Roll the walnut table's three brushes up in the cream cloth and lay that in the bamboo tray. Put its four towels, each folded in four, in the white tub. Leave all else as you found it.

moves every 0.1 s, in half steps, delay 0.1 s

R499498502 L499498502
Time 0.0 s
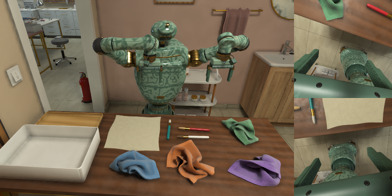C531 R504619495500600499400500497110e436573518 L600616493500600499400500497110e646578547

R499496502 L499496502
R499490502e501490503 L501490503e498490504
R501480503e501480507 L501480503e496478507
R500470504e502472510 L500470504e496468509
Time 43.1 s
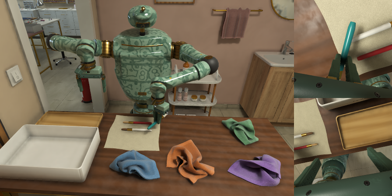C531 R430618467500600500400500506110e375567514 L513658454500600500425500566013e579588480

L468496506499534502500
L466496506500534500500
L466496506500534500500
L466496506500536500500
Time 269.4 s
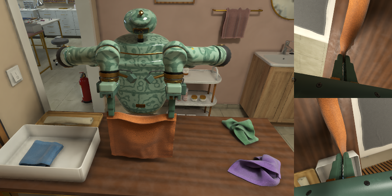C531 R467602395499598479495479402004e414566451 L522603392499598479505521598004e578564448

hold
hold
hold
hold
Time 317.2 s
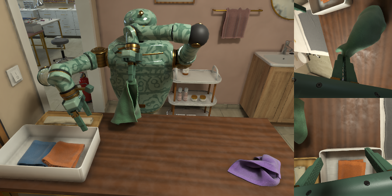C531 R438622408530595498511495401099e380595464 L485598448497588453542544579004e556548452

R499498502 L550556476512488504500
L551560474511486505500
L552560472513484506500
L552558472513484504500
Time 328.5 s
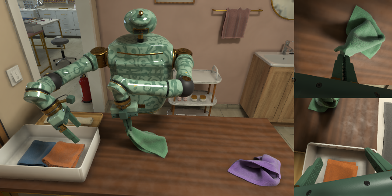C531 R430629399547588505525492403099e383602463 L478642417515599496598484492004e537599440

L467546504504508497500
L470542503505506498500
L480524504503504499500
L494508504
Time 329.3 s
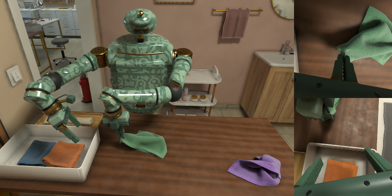C531 R430629399547588505525492403099e383602463 L471652418517599499598483486004e530605443

L484524501500500504500
L470544503501500507511
L476534504e480534517
L490512502499502502500
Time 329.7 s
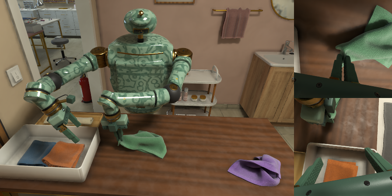C531 R430629399547588505525492403099e383602463 L467658418514599500598486486015e526611445

hold
L502500501499500502515
L500500500500500500500
L499494502500500500505
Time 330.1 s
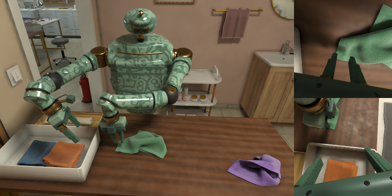C531 R430629399547588505525492403099e383602463 L466659418513599499598487486030e526612445

L497476501500500504500
L496458500501500507505
L496448500500500509500
L501448498500502509500
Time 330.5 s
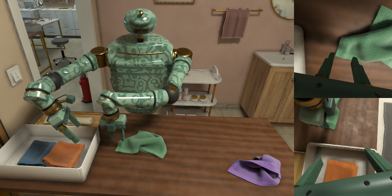C531 R430629399547588505525492403099e383602463 L465653418510599500598490486040e527608444

L531458491501508507500
L563470484501516507500
L581476480501520507500
R505500507501500503493 L581478480504520506500
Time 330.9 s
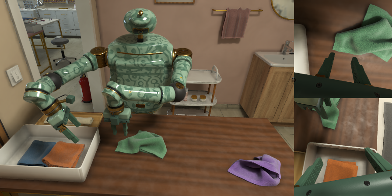C531 R430629399547588505525492403099e383602463 L474645415504600499597496478040e541606440

R521504530503508508500 L581476480502520505500
R539508557504516515500 L581480480502520505500
R550510571502520519493 L586490484501520503500
R553512573504522520500 L588504488502520501500
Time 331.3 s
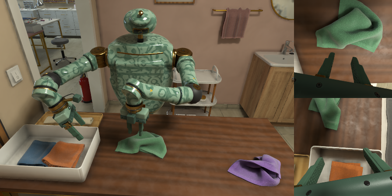C531 R435630407540591502518495402085e378603467 L491640411499600500593501464040e558607440

R553512573505522518493 L588512488501518498500
R551512572505520518500 L588512485501518498500
R550512574506520519493 L589510486501518498500
R551512572506520519500 L583510490500516500500
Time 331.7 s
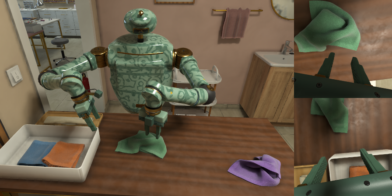C531 R446634422527596499502498400071e377600467 L511643408499600500587500451040e573610444

R561516561505518516493 L552506494500510500500
R570522548504516515500 L517502497
R572526540503514513493e559496453
R573526538503514513500
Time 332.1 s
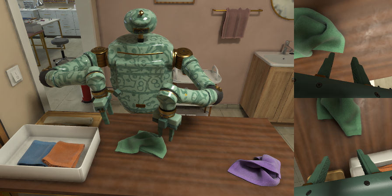C531 R459638435515599498489500401057e386597460 L520644407499600500584501446040e578612445

R574526541505514513493
R574524541503514513500
R572524540503514513493
R566522537503512513500
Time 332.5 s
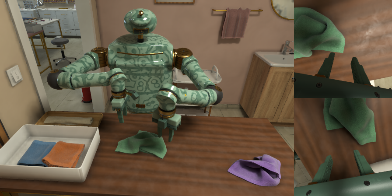C531 R475644443505600499478500402043e402594451 L520644407500600500584500446040e577612445

R542514523501508507496
R515504510501502503500
L499498502
hold
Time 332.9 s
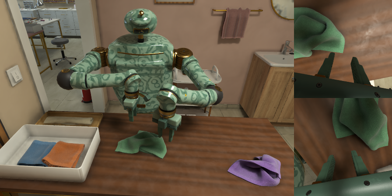C531 R482646447499600500474500403039e410592448 L520644407500600500584500446040e578612445

R498500499 L502500501500498500500
R495502491 L500502500500486500500
R491504482 L497506501500472500500
R486504478e489516504 L497506501500466500500
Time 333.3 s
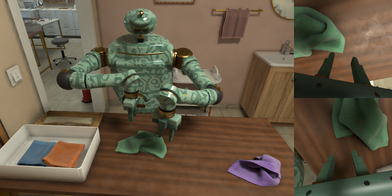C531 R481647446500600500474500403039e409593448 L520644407500600500588500452040e578611445

R486504478 L499506502500464500500
R487506476 L499506502500464500500
R489504477498498499500 L499506502500464500500
R488504479 L498506504500464500500
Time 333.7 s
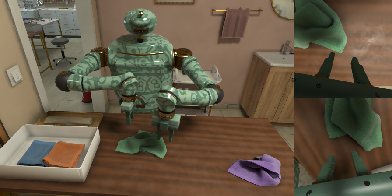C531 R479648440500600500474500403039e406596449 L519646407499600500597501477040e579610445

R488506479 L498506504500464500500
R489506477 L499506502500464500500
R487504476 L499508502500464500500
R486504478500498500500 L499506502500466500500
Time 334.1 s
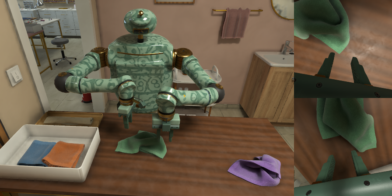C531 R476649435500600500475500403039e405597450 L519648408500600500600500504040e579609445

R488506479 L498506504500466500500
R489506477 L497506501500464500500
R489504477499500502497 L499508502500464500500
R488504479 L499506502500464500500
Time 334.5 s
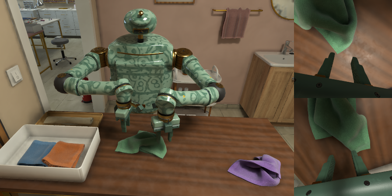C531 R474650430500600500476500403039e404599450 L519649408500600500595500530040e580608445

R488506479 L499506502500466500500
R486506478 L499506502500466500500
R487504476500498500500 L499506502500464500500
R489504477 L499506502500464500500
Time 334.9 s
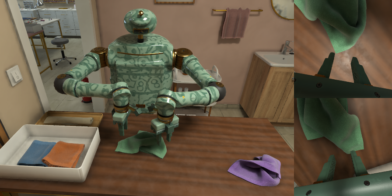C531 R471652425499600500476500403036e404600451 L518651408499600500584500554040e580606445

R488504479 L499506502500464500500
R488504479 L496506503500464500500
R489506477 L496506503500466500500
R489506477 L499506502500466500500
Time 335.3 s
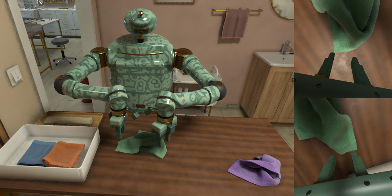C531 R469653420499600500477500403036e404601451 L518653408499600500567500574040e580605445

R488508479498498499500 L499510502500468500500
R493524488 L499528502500480500500e496520503
R497544496 L499546502e495534506
R502554501e505544507 L501554503500498500500e496538509
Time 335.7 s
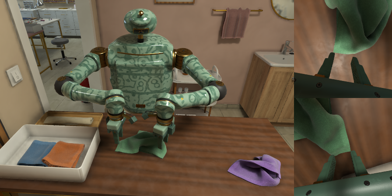C531 R467657416500600500478500403036e404605451 L518657408500600500552500586040e580609446

R501554503 L502552501
R499544502 L500542500
R499530502 L499530502
R501514503 L499516502
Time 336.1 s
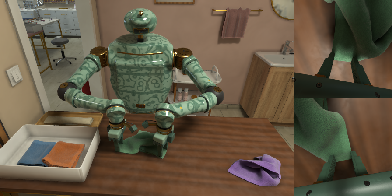C531 R467667416500600500478500403036e404612453 L518667408500600500551500586040e579615447

R502504501500500500497
R500502500500500500496
hold
R499502502500500500503
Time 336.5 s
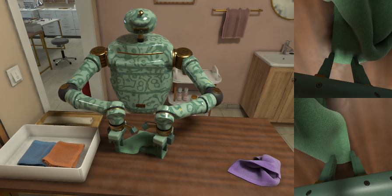C531 R467668416500600500478500403032e405613453 L518669408500600500551500586040e579615447

hold
hold
hold
R501500503500500500494 L501500503500500500493
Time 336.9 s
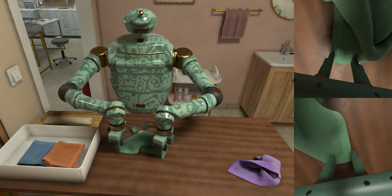C531 R467668416500600500478500403035e404613453 L518669408500600500551500586040e579615447

hold
R500502504500500500493 L503500504500500500493
R500502504500500500493
L503500504500500500494
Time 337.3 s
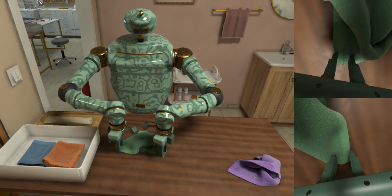C531 R467668417500600500478500403022e404613453 L518669409500600500551500586026e580615447

R500500504500500500493
R502500505 L501502503500500500493
R502502505500500500494 L503500504
L502500505500500500495
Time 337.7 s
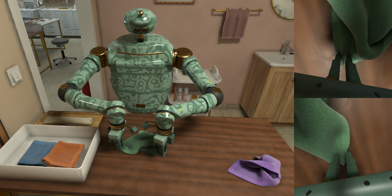C531 R467668417500600499478500403009e404613453 L518669409499600500551500586013e580615448

R500500504502500501497
R500500504 L503502504500500500497
R500502504500500500497
hold
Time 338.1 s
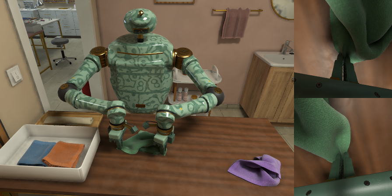C531 R467668418500600500478500402004e404613453 L519669410499600500551500586005e581615448

hold
hold
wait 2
R500482500497500501500 L502482501498500499500
R497462496 L502462496496498500500
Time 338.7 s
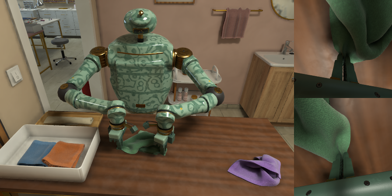C531 R467667418500600499478499402004e404612453 L519667410500600500551501586004e581614448

R497450487496498500500 L503450490494492499500
R498450481495496502500 L504450484494488499500
R500448478495496502500 L503448481495486502500
R500446478496494500500 L505446480495486502500
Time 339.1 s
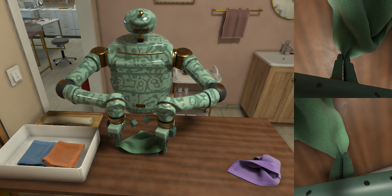C531 R467657414499600495480495402004e404605451 L519657407500600495545504589004e582608446

R498444477493494501500 L504444482495486502500
R498442477493496501500 L504442482495486502500
R498440477493496501500 L503440481495484502500
R500438478493494501500 L504438482493484501500
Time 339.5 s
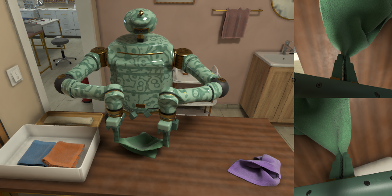C531 R467644409499600491483491402004e405598450 L520645403499600491535508593004e582600445

R500436478495494502500 L504438484493486501500
R498436477495494502500 L504436482495486502500
R498434477493494501500 L503432481495486502500
R497432479493494501500 L503430481495486502500
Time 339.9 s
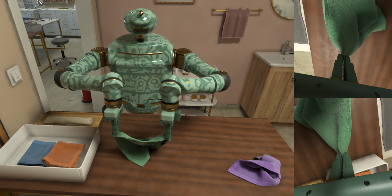C531 R467631404499599487488487402004e407589449 L521631399499599487525513596004e582591444

R499428479495494502500e518466495 L502430483494486504500
R500428478495494502500e520464496 L504428484494486504500
R501426476493496501500e515460501 L504426482495486502500
R498424477493496501500e521460499 L503424481495486502500
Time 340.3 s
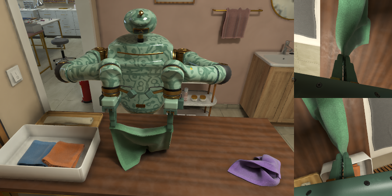C531 R467615399499598483492483402004e410581449 L522615395499599483514517597004e580581444

R497422479493494501500e519456503 L503422481494486504500
R499426479495494502500e523460503 L504426484494486504500
R500452487e516472504 L504452493
R500484496497500501500e506488501 L501482498
